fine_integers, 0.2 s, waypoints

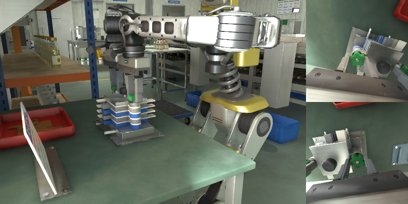R 441 -69 133, 0 0 -100, 5 -100 0, 41. L 448 87 132, 0 -1 -100, 5 -100 1, 40. Base. Camera 779 773 328, -48 -83 -27, -86 50 -1
44114,-6941,13296,-31396,-771,-65,4072,44788,8660,13217,31357,720,-7,4046,0,0,0

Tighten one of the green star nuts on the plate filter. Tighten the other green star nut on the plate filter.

44084,-7031,13292,-31103,4442,-70,2874,44676,8569,13221,31064,-4423,-22,2883,7,-11,-4
